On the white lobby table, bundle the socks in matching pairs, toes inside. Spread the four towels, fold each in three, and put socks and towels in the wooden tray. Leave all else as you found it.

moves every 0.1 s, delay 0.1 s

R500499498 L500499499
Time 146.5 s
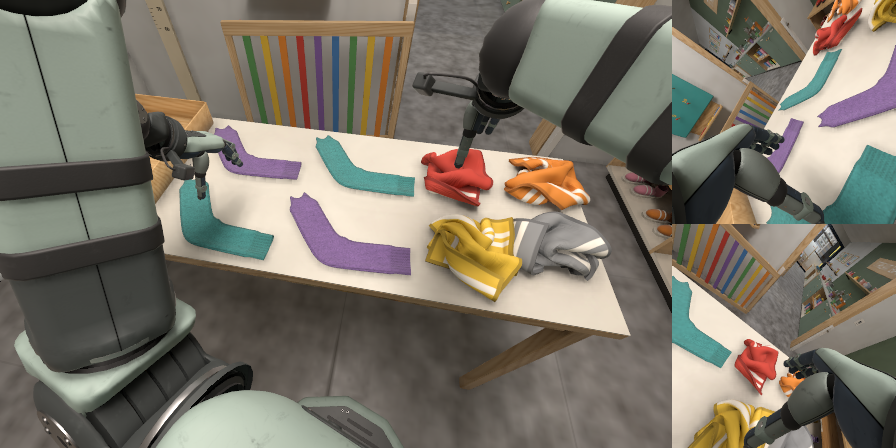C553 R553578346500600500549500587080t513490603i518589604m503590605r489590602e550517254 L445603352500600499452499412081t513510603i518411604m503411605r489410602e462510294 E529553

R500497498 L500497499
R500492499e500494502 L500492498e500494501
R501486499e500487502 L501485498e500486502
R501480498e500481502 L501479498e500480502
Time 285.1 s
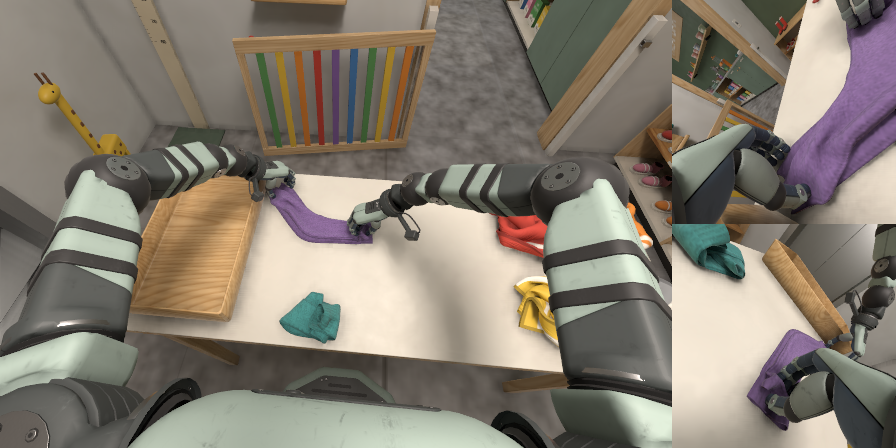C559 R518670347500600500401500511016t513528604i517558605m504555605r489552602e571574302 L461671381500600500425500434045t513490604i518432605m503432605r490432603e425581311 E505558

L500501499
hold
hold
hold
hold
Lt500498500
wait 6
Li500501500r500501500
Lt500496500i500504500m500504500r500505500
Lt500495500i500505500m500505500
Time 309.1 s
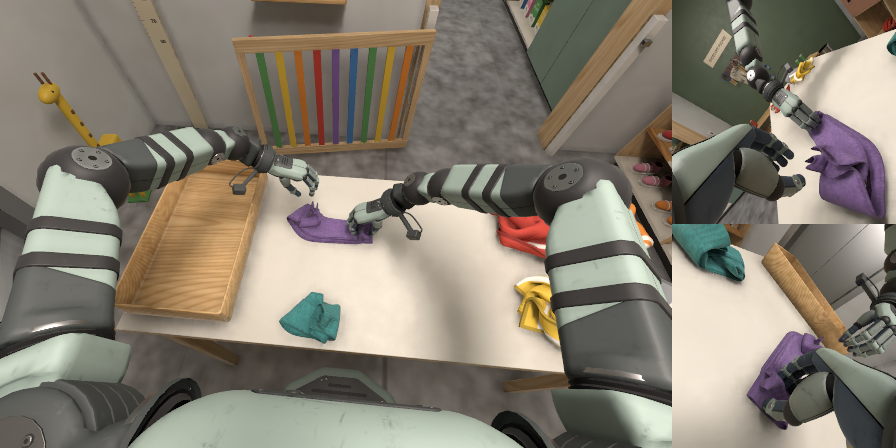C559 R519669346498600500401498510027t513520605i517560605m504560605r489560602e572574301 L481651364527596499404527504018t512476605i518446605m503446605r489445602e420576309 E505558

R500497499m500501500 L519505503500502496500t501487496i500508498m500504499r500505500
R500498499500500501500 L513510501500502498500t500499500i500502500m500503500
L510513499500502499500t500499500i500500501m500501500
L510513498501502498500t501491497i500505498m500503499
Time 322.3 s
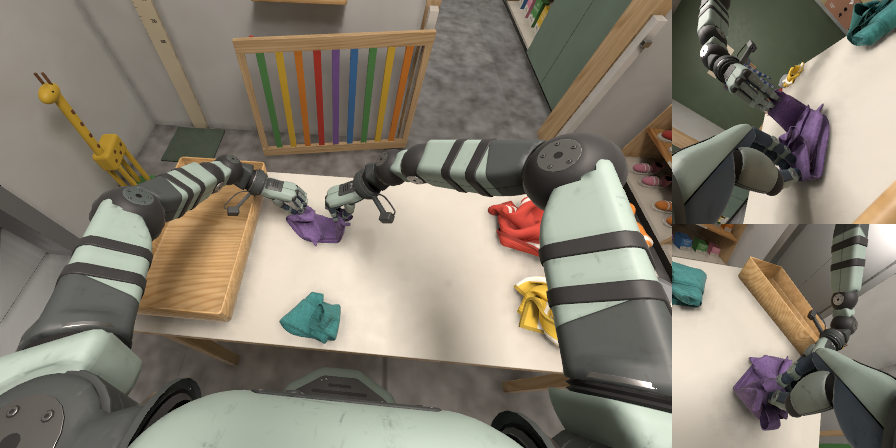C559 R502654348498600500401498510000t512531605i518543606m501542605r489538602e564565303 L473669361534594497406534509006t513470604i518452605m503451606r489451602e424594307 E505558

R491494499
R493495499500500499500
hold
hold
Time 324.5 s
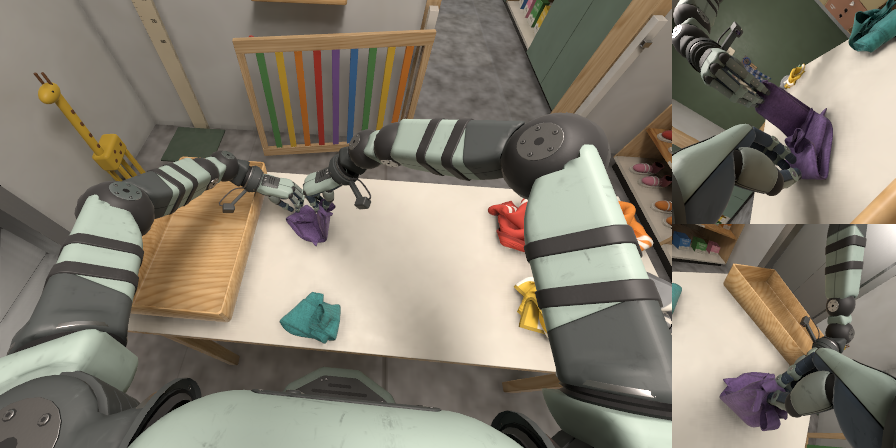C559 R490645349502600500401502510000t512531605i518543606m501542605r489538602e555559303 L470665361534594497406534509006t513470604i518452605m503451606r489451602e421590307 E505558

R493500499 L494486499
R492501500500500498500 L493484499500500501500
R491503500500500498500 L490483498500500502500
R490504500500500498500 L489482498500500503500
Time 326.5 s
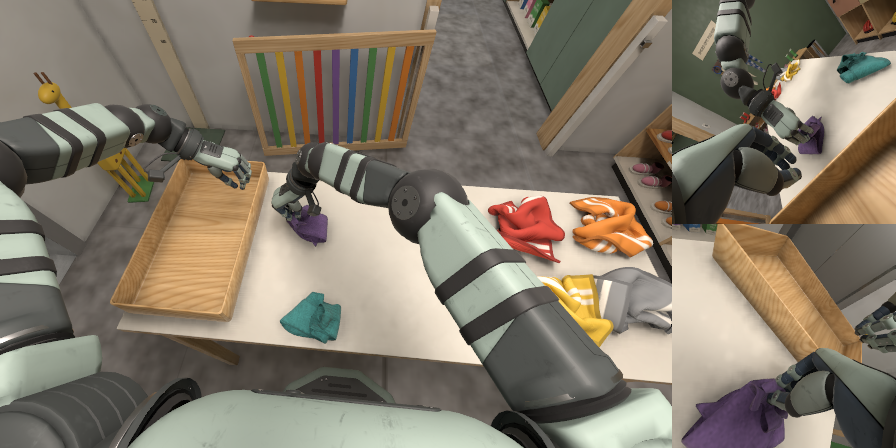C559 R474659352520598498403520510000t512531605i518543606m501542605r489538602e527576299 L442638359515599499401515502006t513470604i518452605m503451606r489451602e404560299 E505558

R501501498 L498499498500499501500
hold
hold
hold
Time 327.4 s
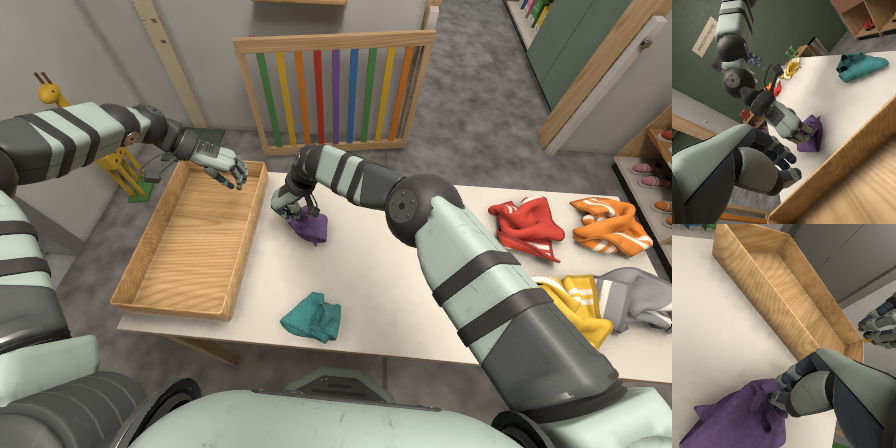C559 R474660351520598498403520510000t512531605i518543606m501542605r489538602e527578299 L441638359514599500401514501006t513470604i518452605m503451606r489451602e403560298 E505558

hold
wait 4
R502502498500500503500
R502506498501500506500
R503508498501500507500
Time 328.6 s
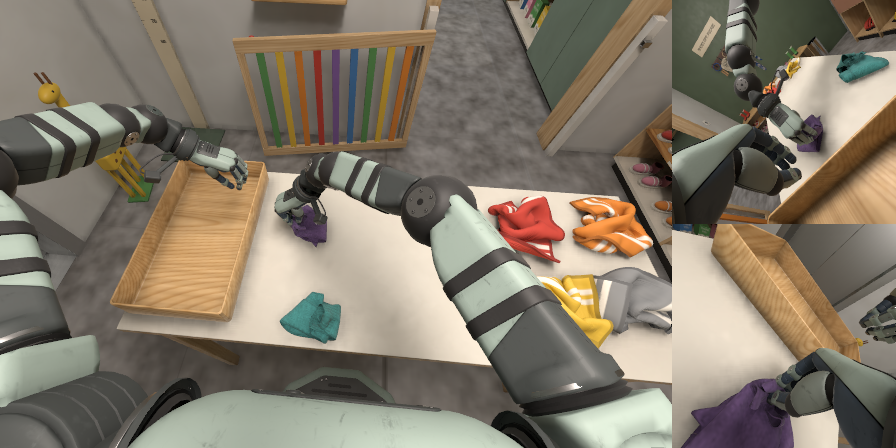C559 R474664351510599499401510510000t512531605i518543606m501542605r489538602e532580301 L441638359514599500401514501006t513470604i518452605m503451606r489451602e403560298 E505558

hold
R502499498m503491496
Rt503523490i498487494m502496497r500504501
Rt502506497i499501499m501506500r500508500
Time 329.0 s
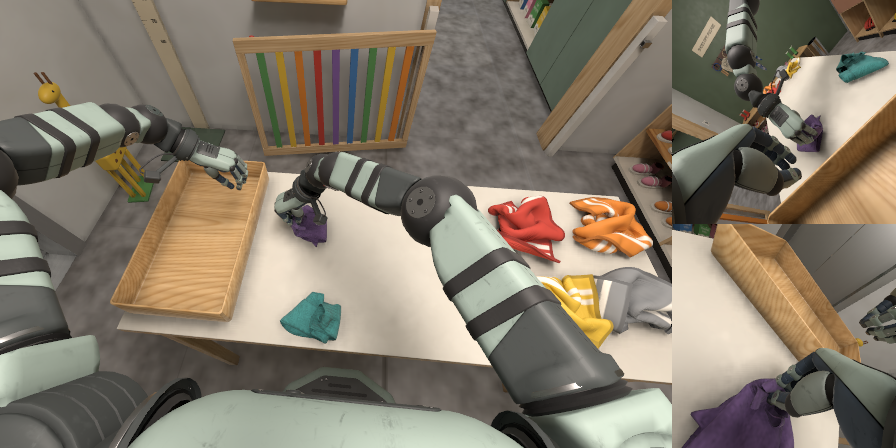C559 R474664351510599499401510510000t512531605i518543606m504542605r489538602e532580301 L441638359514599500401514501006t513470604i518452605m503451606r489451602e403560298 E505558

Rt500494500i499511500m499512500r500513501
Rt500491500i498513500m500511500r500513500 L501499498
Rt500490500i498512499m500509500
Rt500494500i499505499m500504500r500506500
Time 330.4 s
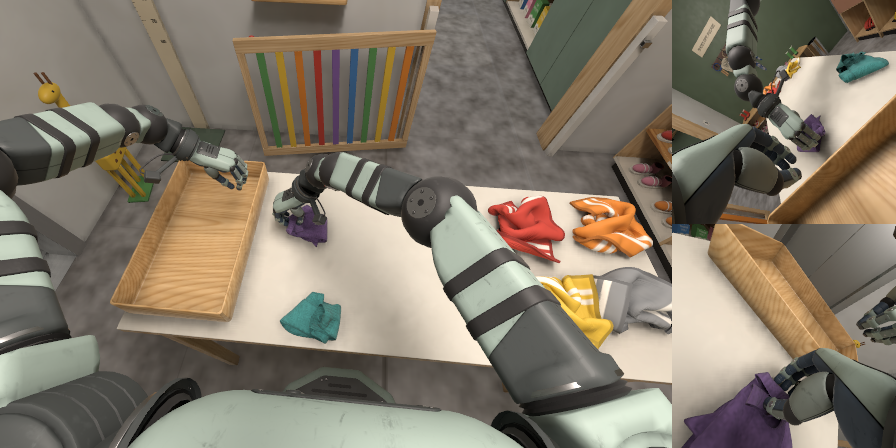C559 R472664351507600499401507510019t513523604i517555605m503555605r489556603e532581301 L441638359514599500401514501006t513470604i518452605m503451606r489451602e403560298 E505558

R496491498501500504500
R498485498501500503500
R500481497500500503500
R502482496500500503500
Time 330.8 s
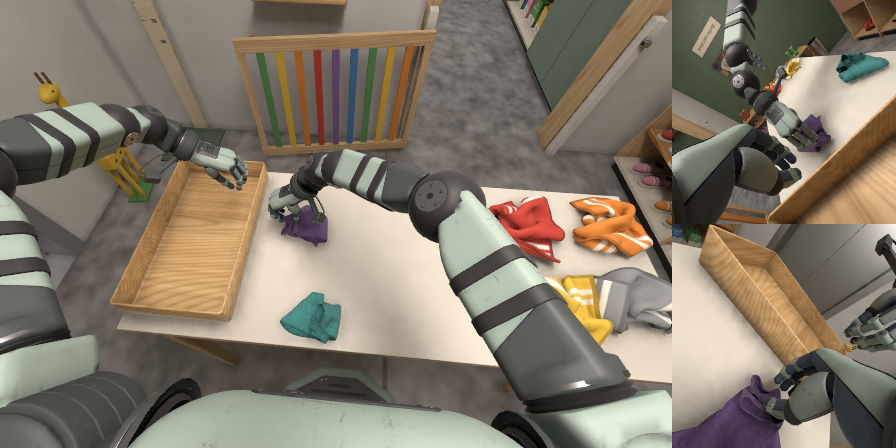C559 R470659351501600500400501510019t513523604i517555605m503555605r489556603e534579301 L441638359514599500401514501006t513470604i518452605m503451606r489451602e403560298 E505558

R511483492
R520483487500501500500
R525483484500502500500
R525483483
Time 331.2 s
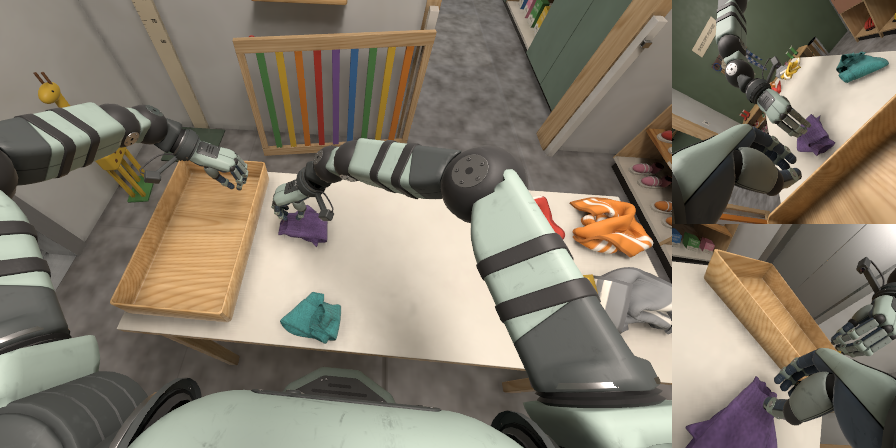C559 R475652348500600500401500511019t513523604i517555605m503555605r489556603e543571303 L441638359514599500401514501006t513470604i518452605m503451606r489451602e403560298 E505558

R525483483500501500500e532482499
R526484483500502500500
R529489481499503500500
R532495480499504500500
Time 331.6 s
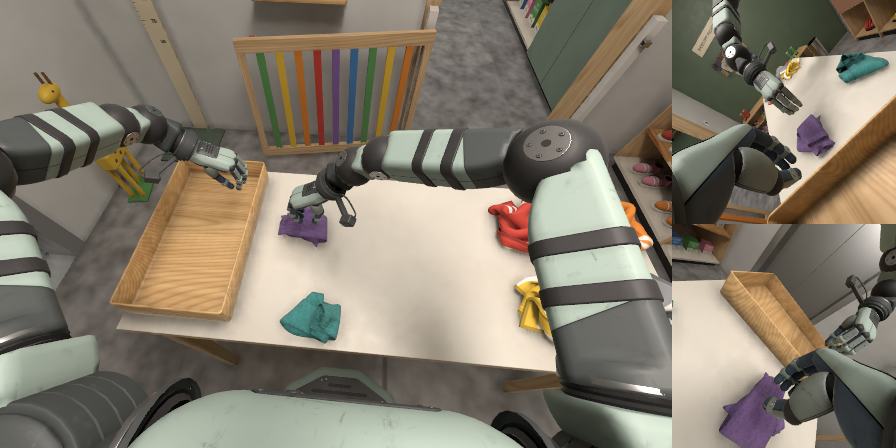C559 R486646341499600501401499514019t513523604i517555605m503555605r489556603e557561303 L441638359514599500401514501006t513470604i518452605m503451606r489451602e403560298 E505558

R534498479500505500500
R534498478500505500500
R534498478500504500500
R534498478500504500500
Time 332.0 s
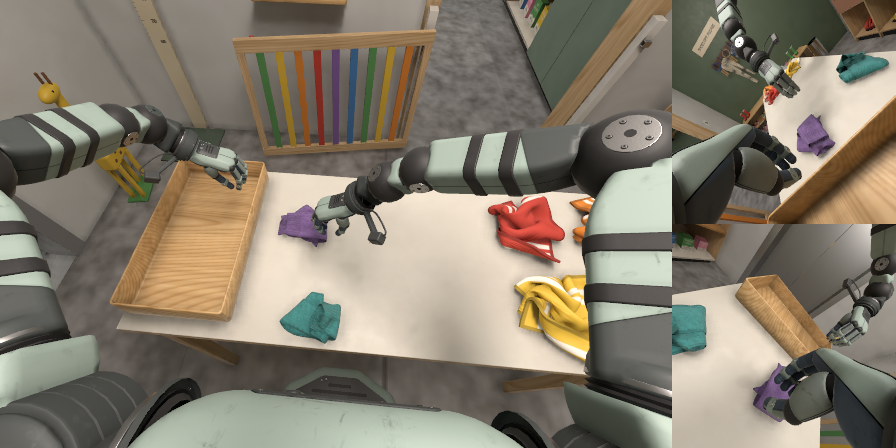C559 R499645332499600500402499521019t513523604i517555605m503555605r489556603e572556300 L441638359514599500401514501006t513470604i518452605m503451606r489451602e403560298 E505558

R535498478500505500500
R532498480500505500500e531497485
R520499487
hold
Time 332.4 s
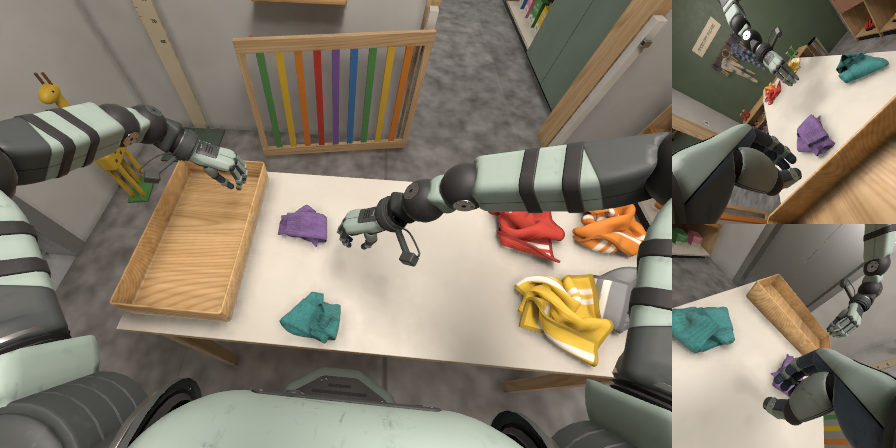C559 R513644324499600501404499527019t513523604i517555605m503555605r489556603e587553293 L440638359514599500401514501006t513470604i518452605m503451606r489451602e402560298 E505558

hold
hold
hold
hold
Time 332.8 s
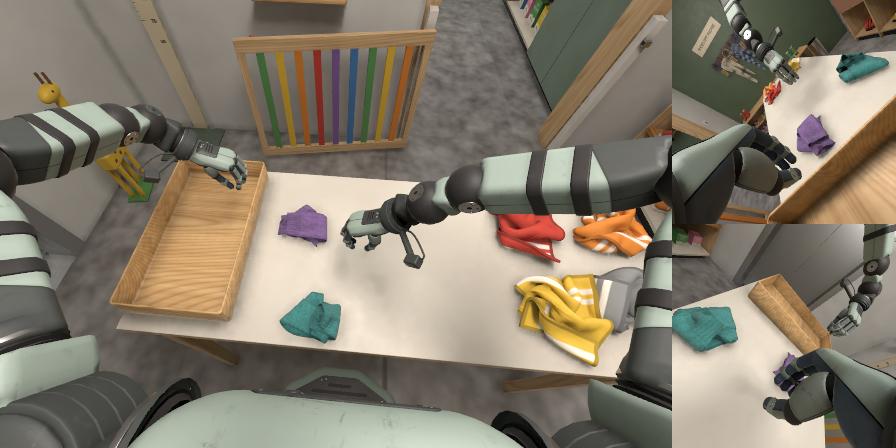C559 R513644324500600500404499527019t513523604i517555605m503555605r489556603e587553292 L441638359514599500401514501006t513470604i518452605m503451606r489451602e403560298 E505558

R501500499
R501500500
hold
hold
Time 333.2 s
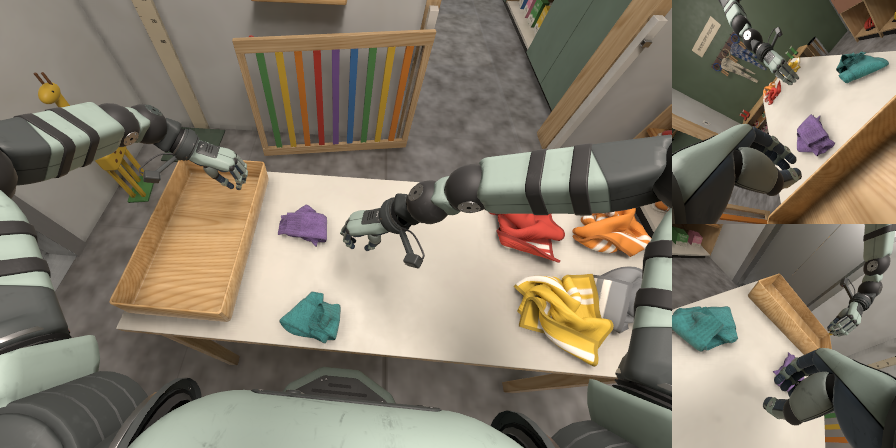C559 R513644324500600501404499527019t513523604i517555605m503555605r489556603e587553293 L441638359514599500401514501006t513470604i518452605m503451606r489451602e403560298 E505558

hold
B496500500
B483500500
R501499498500500500500 B467500500
R500497494 B455500501
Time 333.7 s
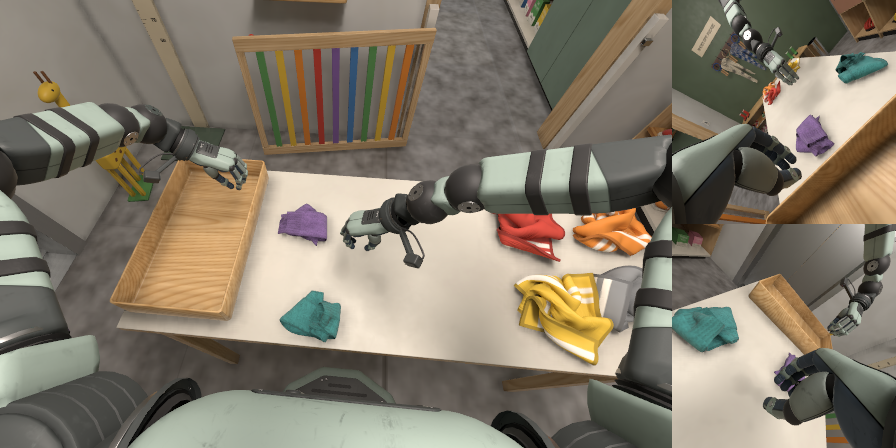C559 R513645323499600500404500527019t513523604i517555605m503555605r489556603e587553290 L440638358514599499401514501006t513470604i518452605m503451606r489451602e402559296 E505558

B452500501
B456500501
B471500500
B488500500
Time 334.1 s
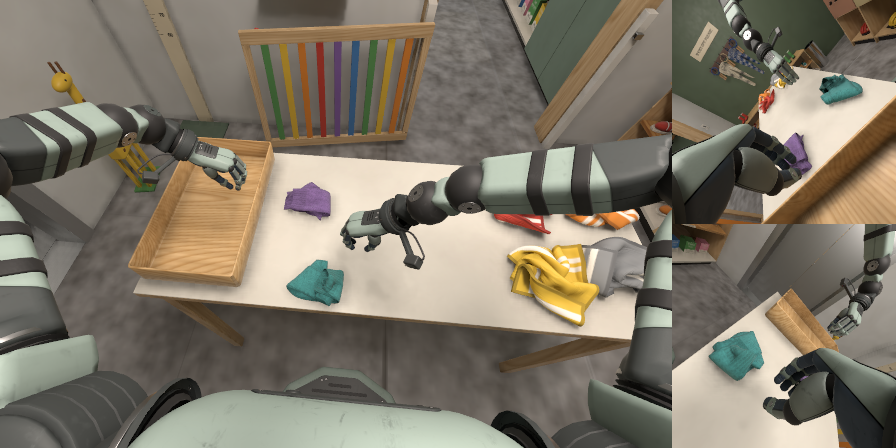C558 R513644324500600501404499527019t513523604i517555605m503555605r489556603e587553295 L441637359514599500401514501006t513470604i518452605m503451606r489451602e403559300 E505558

hold
hold
hold
hold
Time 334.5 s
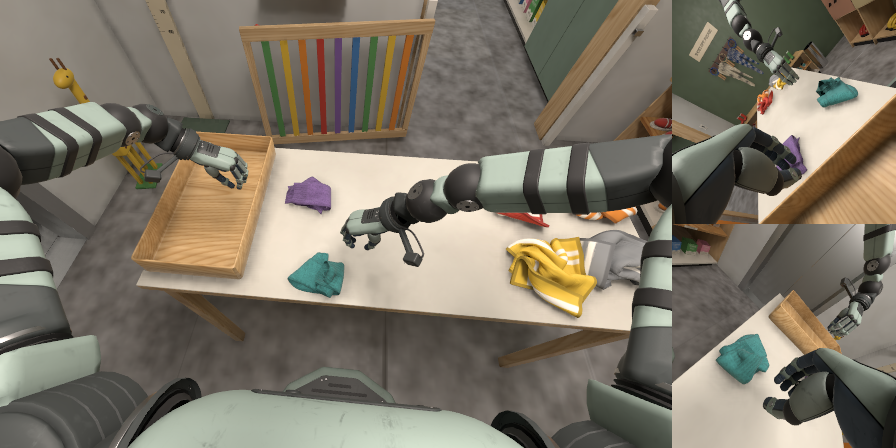C559 R513645324500600500404500527019t513523604i517555605m503555605r489556603e586553291 L441639359514599499401514501006t513470604i518452605m503451606r489451602e403560297 E505558

hold
hold
hold
hold
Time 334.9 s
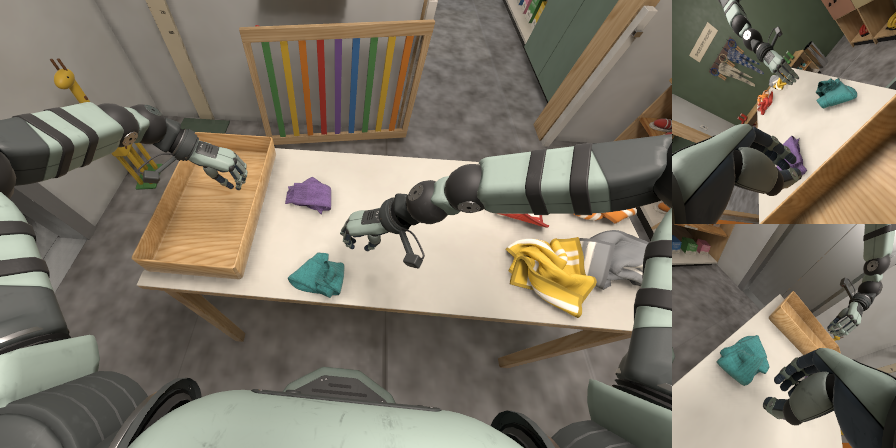C558 R513644324500600501404499527019t513523604i517555605m503555605r489556603e587553293 L440637359514599500401514501006t513470604i518452605m503451606r489451602e403559299 E505558

hold
R500499498500501500500t500499500i500501500m500501500r500501500 L502499496
R497499496500507500500t500496500i500504500m500504500r500504500 L507500488500500499500
R494501496500514500500t500492500i500508500m500507500r500508500 L513503480500501498500
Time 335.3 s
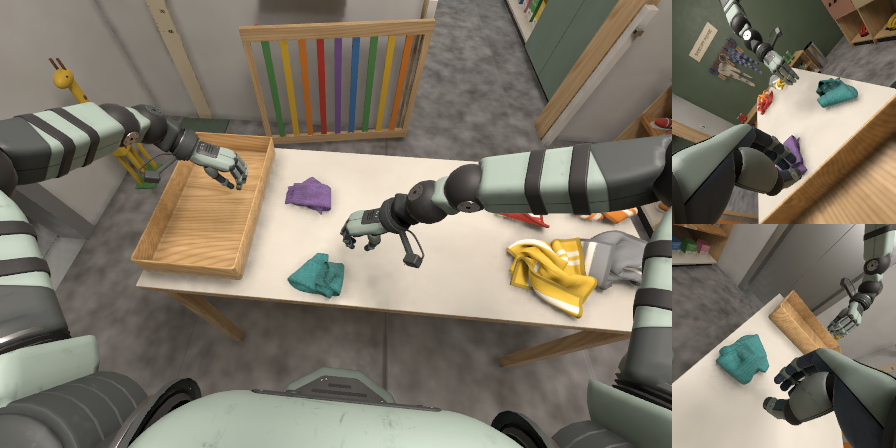C559 R513645324500600500404500529020t513523604i517555605m503556605r489556603e586553293 L441638358514599500401514501006t513470604i518452605m503451606r489451602e402559297 E505558

R493502496500517500500t500490500i500510500m500510500r500509500 L515504476500501497500
R492502495500518500500t500489500i500511500m500511500r500510500 L515505475500501497500
R492502495500518500500t500488500i500511500m500512500r500511500 L516505476500501497500
R492502495500518500500t500488500i500512500m500511500r500512500 L516505475500502498500
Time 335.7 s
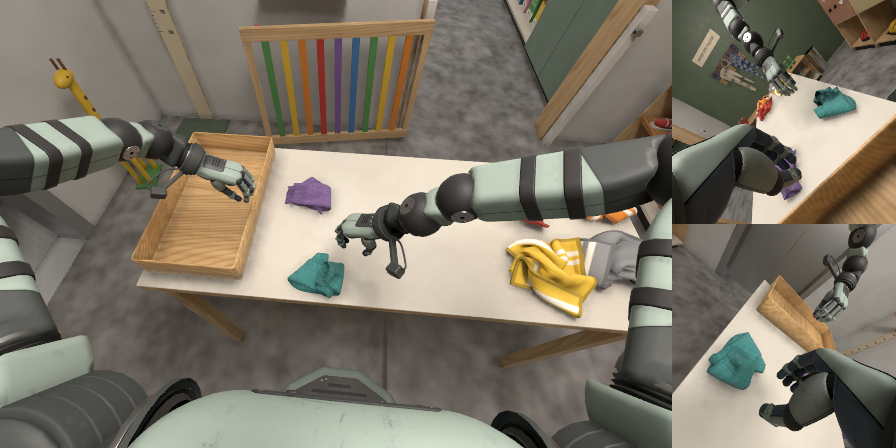C559 R509646322500600500414500551042t513512605i517567605m503567605r489567603e583553294 L447640349518598499402519503006t513470604i518452605m503451606r489451602e398558294 E505558

R493502496500518500500t500488500i500512500m500511500r500512499 L516505475500501498500
R492502495500518500500t500489500i500510500m500510500r500511499 L516505475501501497500
R492502495500518500500m500507500 L516505475500501497500
R492502495500517500500i500503500e477502508 L516505475500502497500
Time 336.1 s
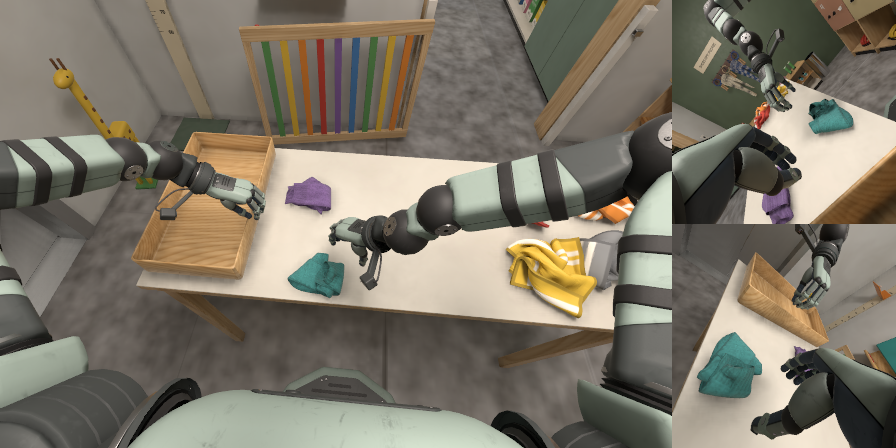C559 R506647321500600500431500572070t512498605i517581605m503581605r489581602e576552297 L454643338522598499403522504006t513470604i518452605m503451606r489451602e394558290 E505558

R493502496500517500500e474503508 L516505476500501497500
R493502495500518500500e471500507 L516506476500501497500
R492504494500517500500e467501507 L517509478500501497500
R492506494500517500500e466504506 L517512481500501497500
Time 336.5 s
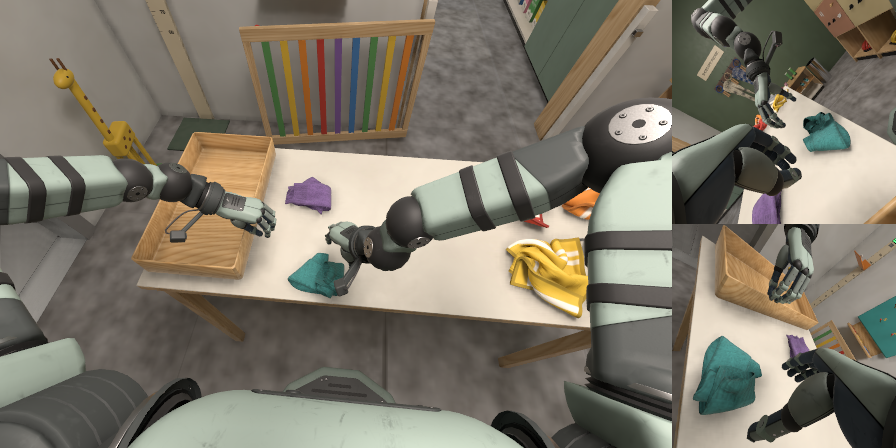C559 R503648320500600500451500587075t512495605i517583605m503583605r489583602e564552300 L461645329526596499404526506006t513470604i518452605m503451606r489451602e392560289 E505558

R493507494500517500500 L517513482500501497500
R493507495500516500500 L517514482500502497500
R493507494500516500500 L517514482500502497500
R493507494500516500500 L517514482500501497500
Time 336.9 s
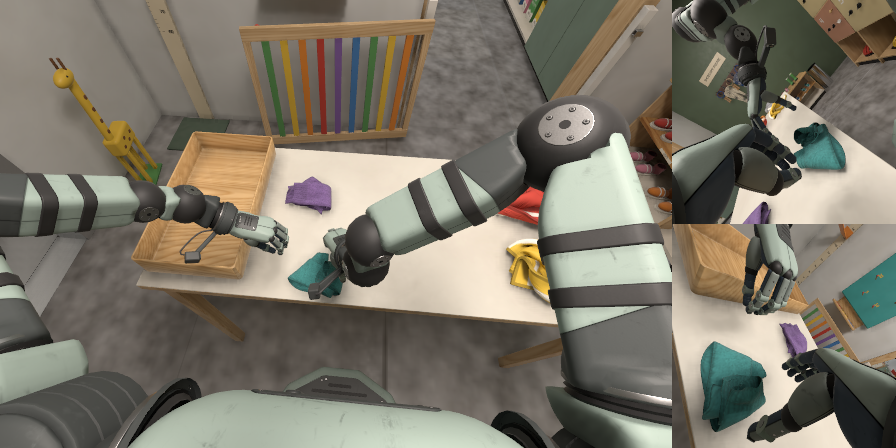C559 R500650318500600500470500595075t512495605i517583605m503583605r489583602e553554302 L467650322530595498405530508006t513470604i518452605m503451606r489451602e393563290 E505558

R492507494500516500500 L516513483500501497500
R493506494500515500500 L515512483
R496503496500510500500 L510508489500501498500
R499501498 L504503496500500499500
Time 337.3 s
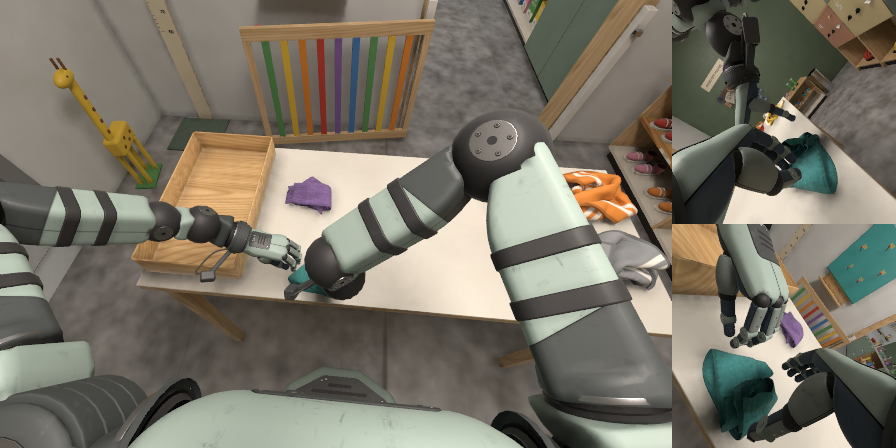C559 R496653316500600500493500600075t512495605i517583605m503583605r489583602e539557301 L474656315533594497406534509006t513470604i518452605m503451606r489451602e395568293 E505558

L502500499
hold
hold
R500503498 L502504498
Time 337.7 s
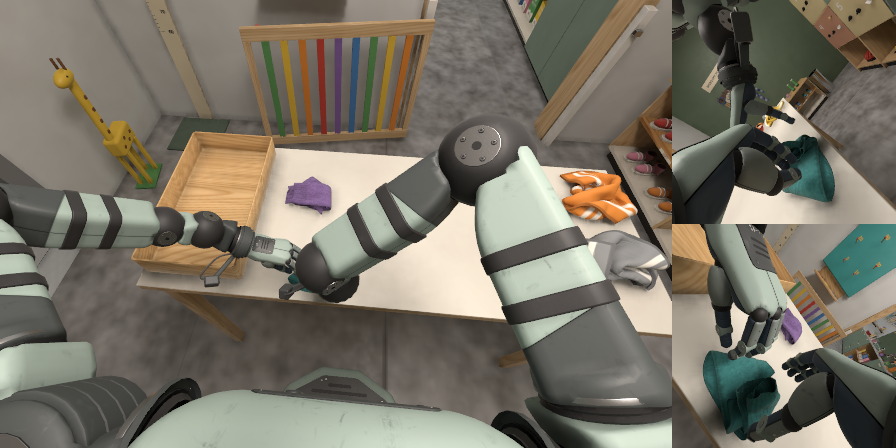C559 R496654316500600500496500600075t512495605i517583605m503583605r489583602e537558301 L475657314534594497407534509006t513470604i518452605m503451606r489451602e396569294 E505558

R498507497 L505509497
R498509497 L506511497
R498510497 L506511498e504510504
R498510497 L507511497e504511504
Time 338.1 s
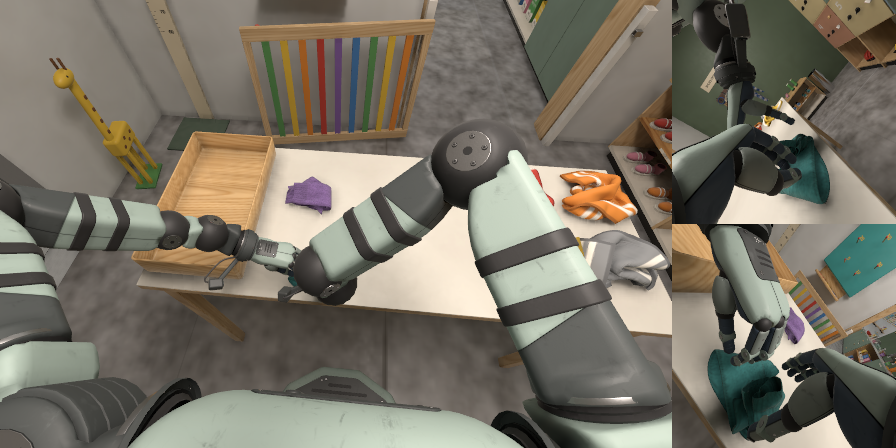C559 R495656315500600500496500600075t512495605i517583605m503583605r489583602e536560301 L476661314534594497407534509006t513470604i518452605m503451606r489451602e397571295 E505558

R498509498 L507510497
R500508498 L504508498
R500506499 L502506499
R500506499 L501506499
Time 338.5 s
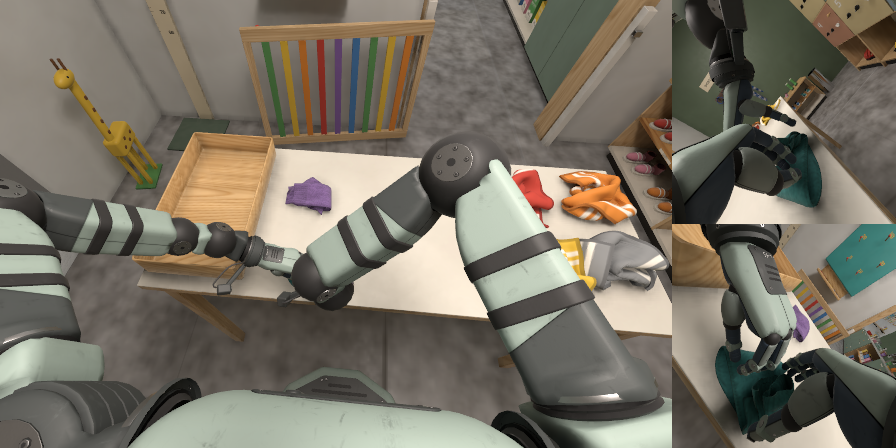C559 R494661315501600500496500600075t512495605i517583605m503583605r489583602e534564301 L478666313534594497407534509006t513470604i518452605m503451606r489451602e399576297 E505558

R500507498e503508501 L501506499
R501507498 L500505499
R501506499 L500505499
R501503499
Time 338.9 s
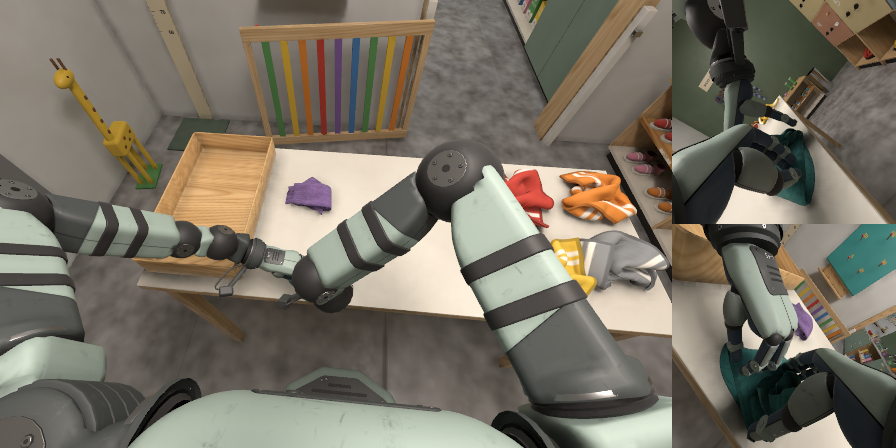C559 R494664315500600500496500600075t512495605i517583605m503583605r489583602e534567302 L478668313534594497407534509006t513470604i518452605m503451606r489451602e400577297 E505558

hold
L501499499
hold
Rt500501500i500498500m500499500r500497500
Rt500505500i500495500m500495500r500494500
hold
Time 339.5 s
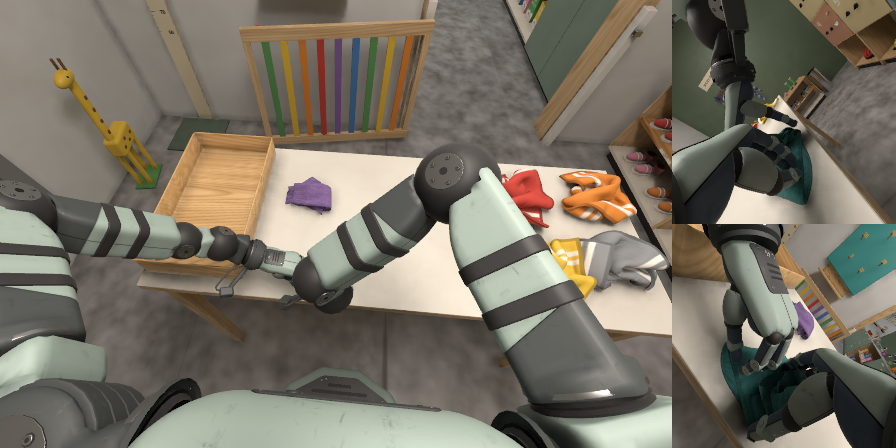C559 R494665315500600500496500600074t512496605i517582605m503583605r489583602e533567302 L478669313534594497407534509006t513470604i518452605m503451606r489451602e400578298 E505558

Rt500504500i500495500m500495500r500494500
Rt500504500i500495500m500495500r500494500
Rt500504500i500495500m500495500r500494500
Rt500504500i500495500m500495500r500494500
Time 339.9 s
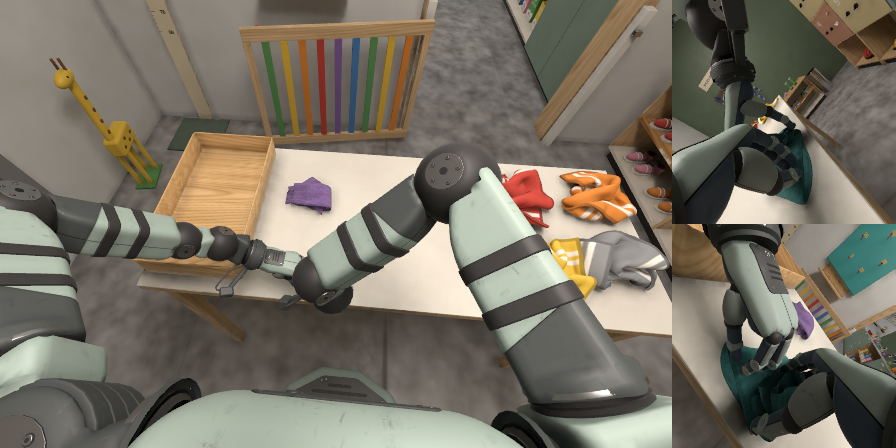C559 R494665315500600500496500600062t513501605i517576605m503577605r489575602e533567302 L478669313534594497407534509006t513470604i518452605m503451606r489451602e400578298 E505558

Rt500504500i500495500m500495500r500494500
Rt500504500i500495500m500495500r500495500
Rt500504500i500495500m500495500r500495500
Rt500504500i500495500m500495500r500495500
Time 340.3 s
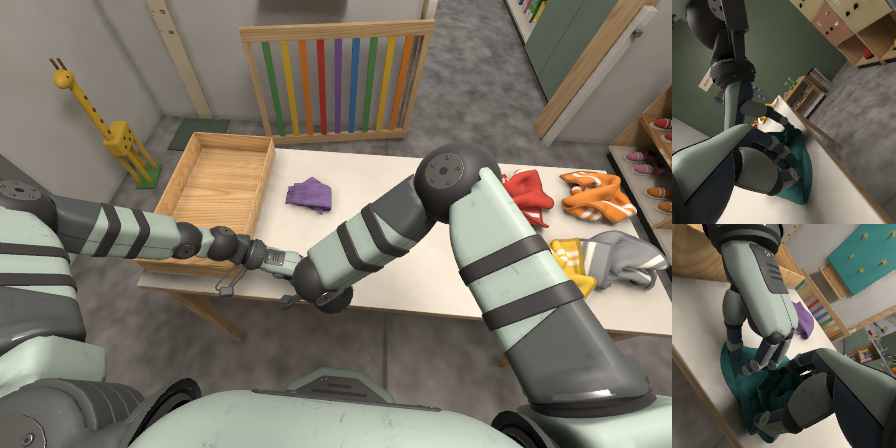C559 R494665315500600500496500600052t513506605i517570605m503570605r489568602e533567302 L478669313534594497407534509006t513470604i518452605m503451606r489451602e400578298 E505558

Rt500504500i500495500m500495500r500495500
Rt500504500i500495500m500495500r500495500
Rt500504500i500495500m500495500r500495500
Rt500505500i500495500m500495500r500495500
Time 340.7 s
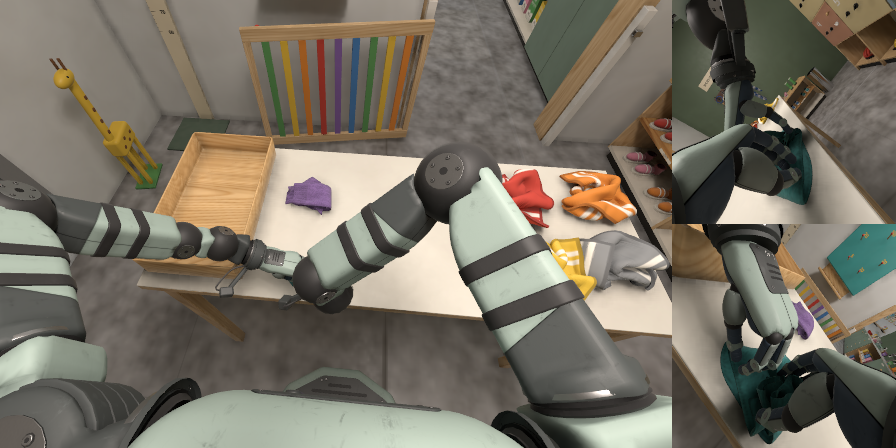C559 R494665315500600500496500600040t513511605i517563605m503564605r489562602e533567302 L478669313534594497407534509006t513470604i518452605m503451606r489451602e400578298 E505558

Ri500495500m500495500r500496500
Rt500505500i500495500m500495500r500496500
Rt500505500i500495500m500494500r500496500
Rt500506500i500495500m500494500r500496500
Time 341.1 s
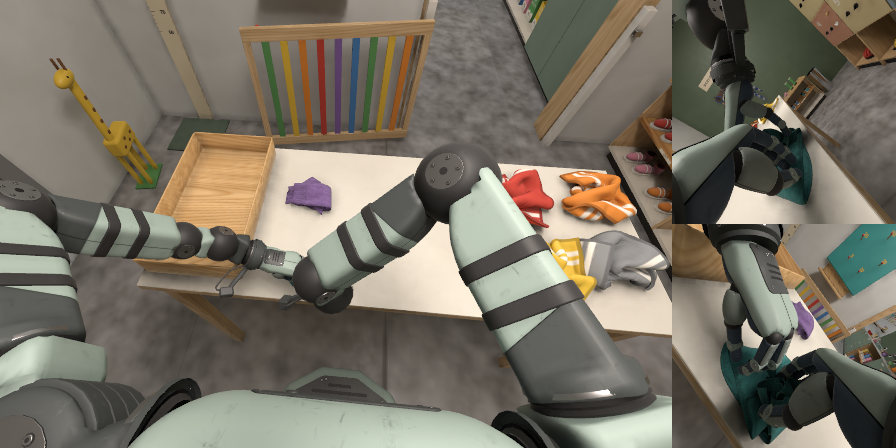C559 R494665315500600500496500600029t513516605i517557605m503558605r489556602e533567302 L478669313534594497407534509006t513470604i518452605m503451606r489451602e400578298 E505558

Rt500506500i500495500m500494500r500496500
Rt500506500i500494500m500494500r500496500
Rt500506500i501494500m500494500r500495500
Rt500506500i500494500m500494500r500495500
